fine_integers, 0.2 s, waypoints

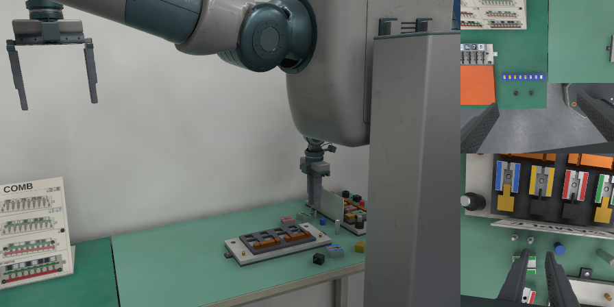R 516 -284 69, -1 0 -100, -99 14 1, 27. L 400 528 535, 0 0 -100, 0 -100 0, 128. Base. Camera -500 593 608, 86 -45 -25, -48 -88 -5
51627,-28353,6925,20567,-23693,-89,2657,40042,52833,53465,31395,6,-23,12800,0,0,0

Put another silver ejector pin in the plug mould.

52676,-30129,5023,20577,-23706,-21,2657,40064,52841,53459,31399,5,-41,12800,-2,14,3
